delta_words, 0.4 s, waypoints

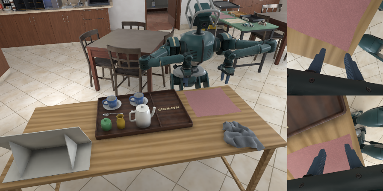R 289 749 1267, 0 100 -1, -1 1 100, 45. L 599 763 1309, 0 100 1, -29 -1 96, 44. Base. Camera 863, -2 56 83, 100 4 0

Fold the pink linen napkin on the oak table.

R right 17 down 68 away 22 ccw 7 L left 3 down 54 away 22 cw 9 B500500500
